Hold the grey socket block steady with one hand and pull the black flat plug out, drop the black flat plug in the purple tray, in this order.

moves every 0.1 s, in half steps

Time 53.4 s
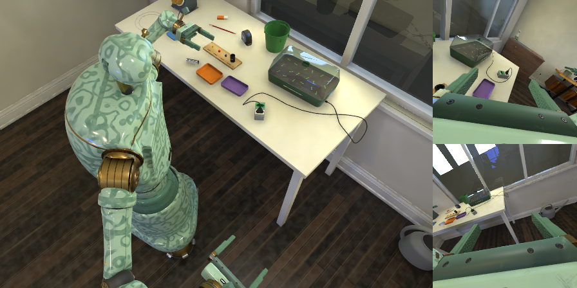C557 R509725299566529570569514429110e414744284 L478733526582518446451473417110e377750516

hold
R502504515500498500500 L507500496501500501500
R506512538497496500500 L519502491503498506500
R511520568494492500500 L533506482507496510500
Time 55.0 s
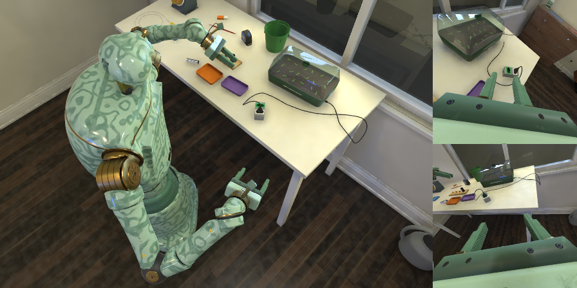C557 R520747372542542580588505452079e438756297 L508741499574557465469482407034e400732541

R515534607494486500500e561522552 L528514450510494515500
R515534604494486500500e559520557 L527516448510494515500
R515534604494486500500e557518562 L525516447510496515500
R515534604494486500500e556514566 L522518447510496515500
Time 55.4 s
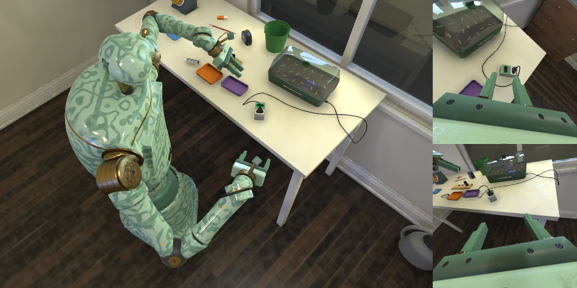C557 R523755395533546583592503462079e450760309 L514745488568568472475486404034e418718548

R515536604494488500500e552512570 L519520447510494515500
R515536604493488499500e549508573 L518522448512494514500
R515536604493486499500 L517524450512496514500
R515538604494486500500 L515530451509496514500
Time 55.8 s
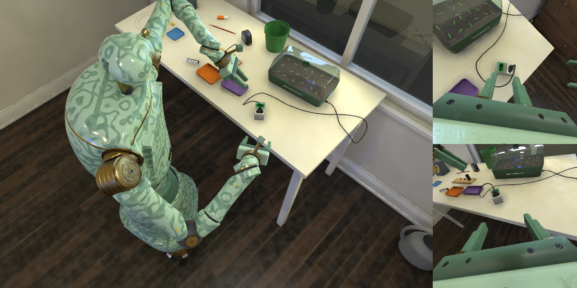C557 R526763417524549584596501472079e461761324 L518750477562576482480492402034e441692546

R515538604496486499500 L517534453508496515500
R513538603496486499500 L517538456510496515500
R513540603494486500500 L518542460510494515500
R512540596494488500500e526488587 L519542468509496514500
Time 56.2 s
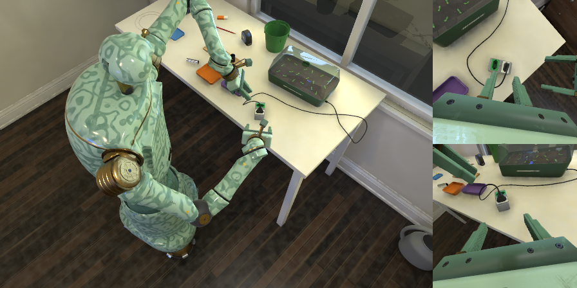C557 R529771439515552584598500482079e470760341 L522759468553584490485498401034e463680534

R511536585497490500500 L516540480508496512500
R508530565499494499500 L514532488504498507500
R506524546 L511524494
R504516528 L506512497
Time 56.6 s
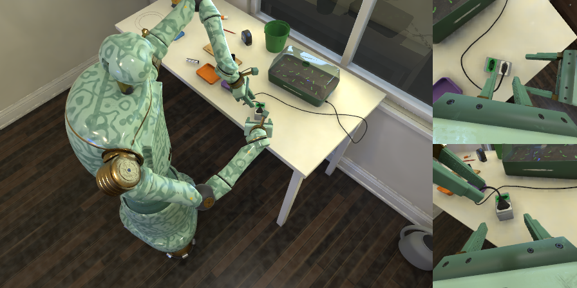C557 R531777452512553584599500486079e472757355 L525766466550587493486500401034e472680526

L501504499500500500500
R499500501500500500500
hold
hold
hold
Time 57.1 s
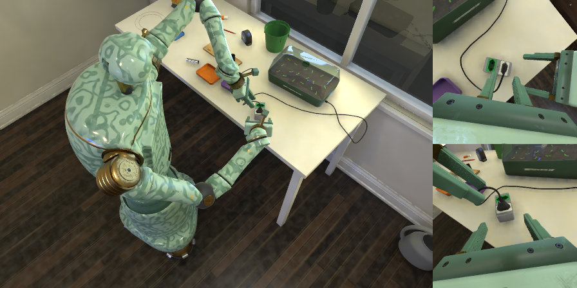C557 R531778453512553584599500486079e472757357 L526766466550587493486500401034e473680526

hold
L499496501
hold
hold
L499500499
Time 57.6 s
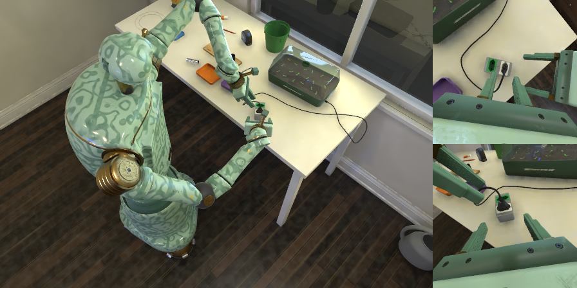C557 R531778453512553584599500486079e472757357 L526766466550587493486500401034e472680526

hold
R500502503 L500502500
R501512520 L507516498
R503524538 L515530498
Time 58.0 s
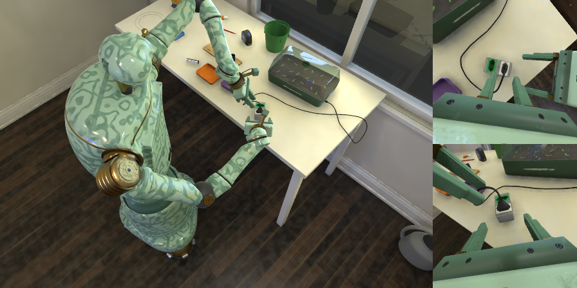C557 R531779454512553584599500486079e472757358 L526767466550587493486500401034e473681526

R506532549 L523542496
R506532549 L525546496
R506524538 L525546496
R502514524500500500460 L521540498
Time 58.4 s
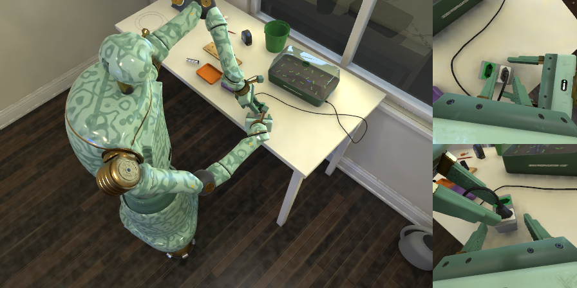C557 R532785464512553584599500486079e473754369 L532777465549587493486500401034e479686522

R500506511500500500460 L515528498
R500502503499502499460 L510518498
R497500503500500500460
R497500503500498500490 L507514501500502500466
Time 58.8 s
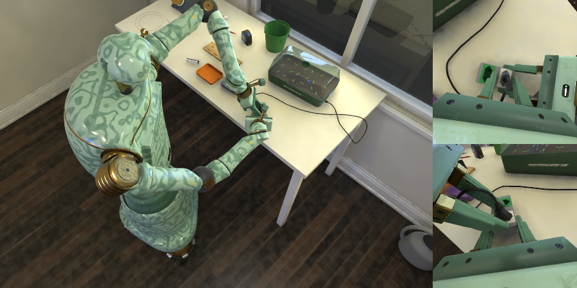C557 R533786465513553584599500485044e473753371 L533780465550586493486500401034e481688521

R497500503500498500490
R497500503500498500490 L504516498
hold
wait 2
R497504503 L504514501499498501500
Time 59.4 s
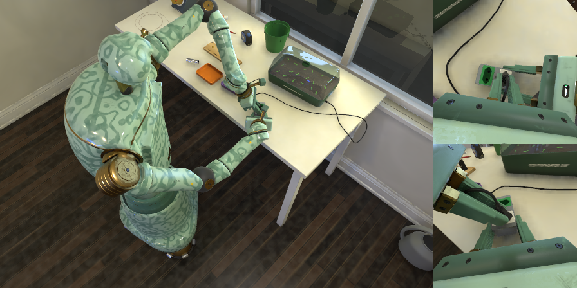C557 R533786465512553584599500486044e473753371 L534780465550586493485501401013e481688521

R497510503 L504512501
R497514503 L504508501
R496518502 L503502500
R496520502 L503496500
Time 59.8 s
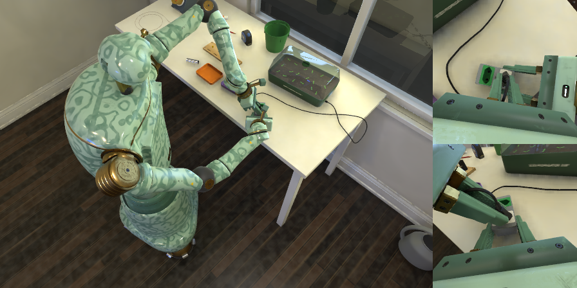C557 R533786465512553584599500486044e473753371 L534780465550587493485501401013e481688520

R496520502499500501500 L504486498
R497518500 L504468498
R497516500 L504450498
R496510499 L501440499
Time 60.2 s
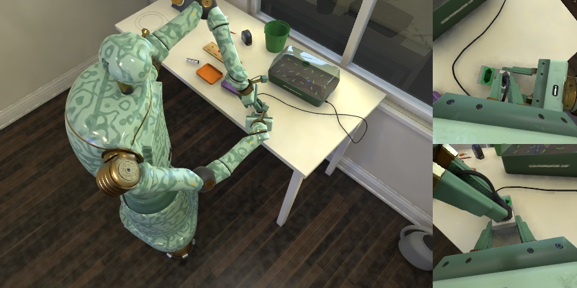C557 R533786466512552584599499486044e473753371 L534773465549587493485500401013e480685521

R494504500 L500454500
R497502500 L500478500
L500492500
hold
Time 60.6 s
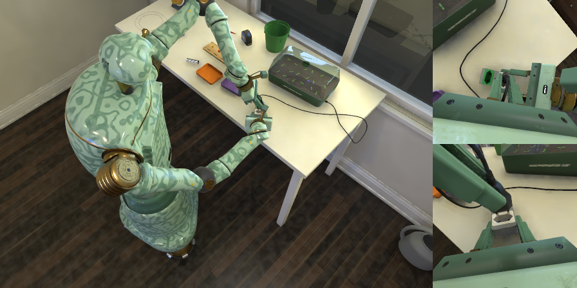C557 R532786466512553584599500486044e473754370 L534769465550587493486500401013e477682522

hold
R499502499499500501534 L491496516502502507500
R498500496 L479496535502502515500
R497490483 L469496551504500525500
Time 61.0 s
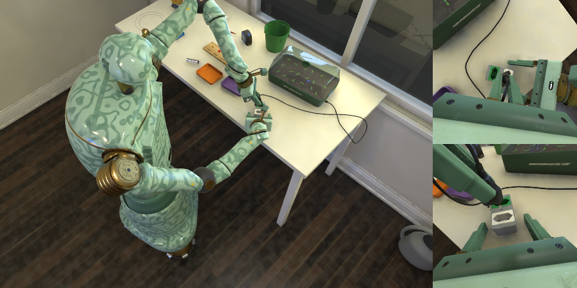C557 R532786465512553584599500486078e473754370 L531769470543590494485500401013e475680524

R495478468e497514468 L464496559507502534500
R491466448 L460498561507502537500
R491456437 L458502562506502538500e478496518
R489450435 L458504562507502539500e485500513
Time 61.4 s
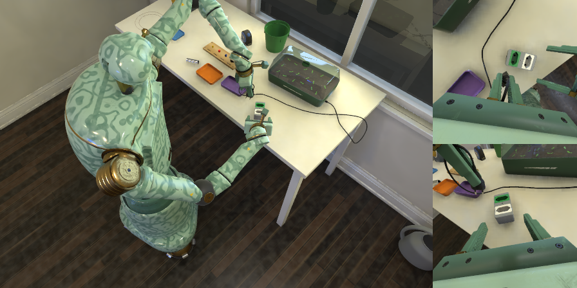C557 R531778454512553584599500485078e472757360 L523768483518598497484500401013e469677528

R489450438 L460506564507502539500
R491456445 L458508562507502539500
R494462459 L458510562507502539500
R496478477 L458516562507502539500
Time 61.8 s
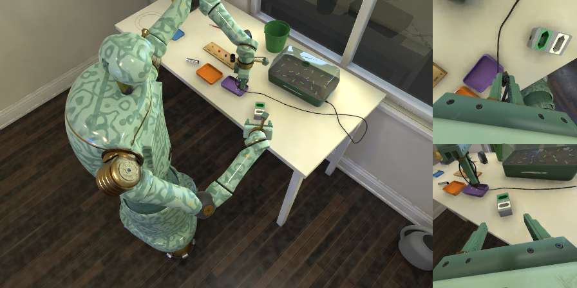C557 R529770444512553584599500485078e473757348 L515770496490599502483500402013e468677529

R498492493 L460520561508502538500
L465524552507502534500
L473526543505502530500
L480528533505500518500
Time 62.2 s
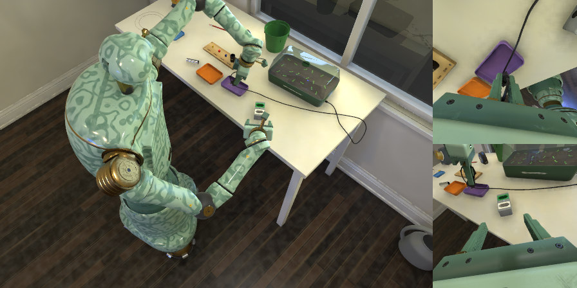C557 R529770443512553584599500486078e473757347 L508776507467594506481499402013e472679527

L487528523
L492518512
hold
hold
hold
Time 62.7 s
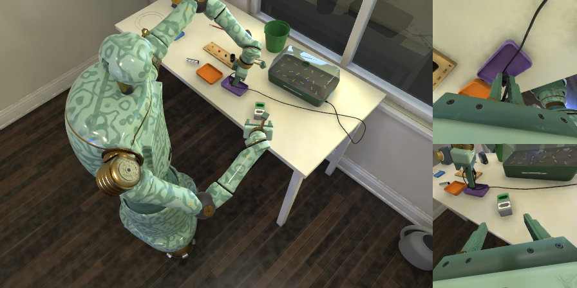C557 R529770443512553584599500486078e473757347 L507779509466594506482500402013e472681527

hold
L499510501
L497520500
L499522499
